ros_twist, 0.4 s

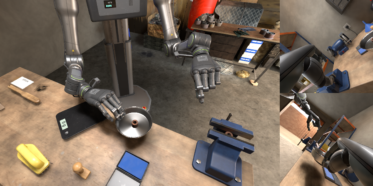R 717 -148 982, 57 45 -69, 50 47 72, 0, tips 19 46 147, 26 63 150, 5 63 150, -15 72 144, -32 60 130. L 812 146 1085, 61 -10 -79, -66 50 -57, 38, tips 18 -17 148, 18 -95 149, 7 -52 88, -11 -48 79, -25 -47 70. Camera 1081 -176 1463, -67 21 -71, 31 95 -1

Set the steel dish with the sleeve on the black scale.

right_twist: {linear: {x: -0.132, y: -0.158, z: -0.006}, angular: {x: 0.00, y: 0.00, z: 0.00}}
right_gripper: {position: 0.000}
right_thumb: {thumb_x: 0.000, thumb_y: 0.000, thumb_z: 0.000}
right_index: {index_x: 0.000, index_y: 0.000, index_z: 0.000}
right_middle: {middle_x: 0.000, middle_y: 0.000, middle_z: 0.000}
right_ring: {ring_x: 0.000, ring_y: 0.000, ring_z: 0.000}
right_little: {little_x: 0.000, little_y: 0.000, little_z: 0.000}
left_twist: {linear: {x: 0.000, y: -0.002, z: 0.000}, angular: {x: 0.00, y: 0.00, z: 0.00}}
left_gripper: {position: 0.038}
left_thumb: {thumb_x: 0.000, thumb_y: 0.000, thumb_z: 0.000}
left_index: {index_x: 0.000, index_y: 0.000, index_z: 0.000}
left_middle: {middle_x: 0.000, middle_y: 0.000, middle_z: 0.000}
left_ring: {ring_x: 0.000, ring_y: 0.000, ring_z: 0.000}
left_little: {little_x: 0.000, little_y: 0.000, little_z: 0.000}
